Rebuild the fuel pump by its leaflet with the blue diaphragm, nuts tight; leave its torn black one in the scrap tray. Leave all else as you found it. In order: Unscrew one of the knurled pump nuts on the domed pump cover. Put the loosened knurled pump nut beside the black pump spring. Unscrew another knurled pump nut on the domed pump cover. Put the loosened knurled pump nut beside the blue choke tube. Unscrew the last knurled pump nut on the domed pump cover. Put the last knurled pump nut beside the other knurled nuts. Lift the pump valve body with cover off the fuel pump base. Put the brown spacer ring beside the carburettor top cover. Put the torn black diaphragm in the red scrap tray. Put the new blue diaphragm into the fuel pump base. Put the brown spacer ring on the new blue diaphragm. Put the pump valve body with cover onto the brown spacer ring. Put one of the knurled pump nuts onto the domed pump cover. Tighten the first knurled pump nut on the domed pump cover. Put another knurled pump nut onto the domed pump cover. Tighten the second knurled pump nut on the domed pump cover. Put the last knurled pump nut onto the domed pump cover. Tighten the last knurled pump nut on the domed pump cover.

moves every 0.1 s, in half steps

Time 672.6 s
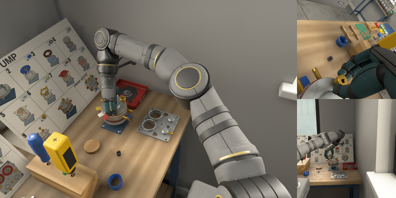C544 R469633379500600500491500400015t513525605i521552606m506552606e523585350

Rt500499500i499494500m500499499
Rt500505498i499498499m500496498
Rt501514496i499496498m499494497
Rt502519494i499494497m499491496
R500500500500508500500t501514496i499494498m499493497
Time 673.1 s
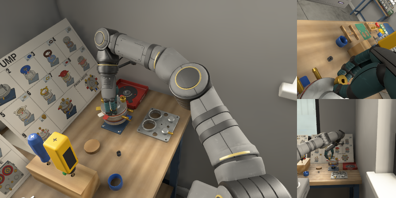C544 R469633379500600500491500400012t513526604i520551605m505551606e523585350

R500500500500542500500
R498500501500582500500e590462508
R500500500500614500500
R500500500499630503500t501514496i499493498m500492497
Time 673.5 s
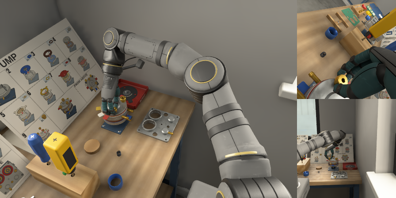C544 R469633379501600501458501409012t513527604i520551605m505550606e533581351

R500500500499634503500t501516495i498492497m500491496e623422470
R500500500499636503500t501518494i498491497
R500500500499636503500
R500500500499636503500
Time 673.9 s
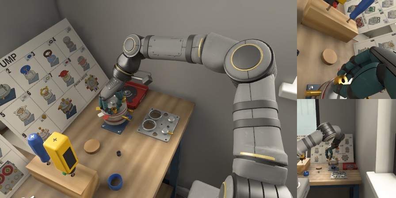C544 R469633379501600501408501462011t512527604i520550605m505550605e551568345

R500500500499636503500t502518494
R500502500501634502500
R500502500501624502500
R501502502501616502500
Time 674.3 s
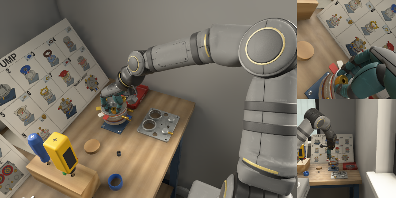C544 R469633379501600500406501534011t511527604i520550605m505551606e548549329

R501498502501602502500e398438398
R501496502501586502500
R500496500501570502500
R500498500503562501500
